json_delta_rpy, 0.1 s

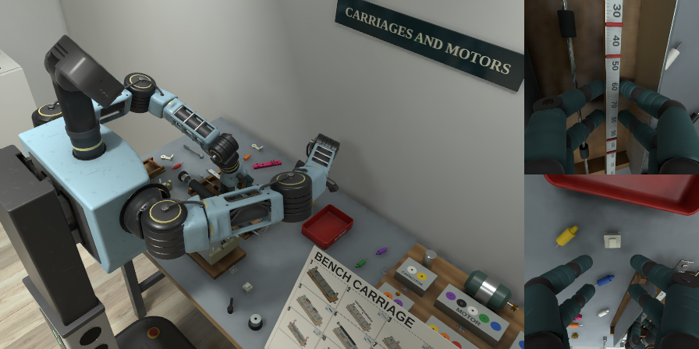R 591 -166 69, -6 26 -96, -98 -20 0, 38, tips 19 -27 131, 19 27 131, -19 27 131, -19 -27 131. L 487 2 36, 27 0 -96, 96 0 27, 13, tips 19 14 131, 19 -15 131, -19 -15 131, -19 15 131. Base. Camera -223 -769 1039, 54 52 -66, 70 -71 3

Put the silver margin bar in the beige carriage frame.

{"right": {"position": {"x": 0.2, "y": 0.4, "z": -1.3}, "grip": 0.35}, "left": {"position": {"x": -0.6, "y": 0.6, "z": -0.5}, "grip": 0.10}}
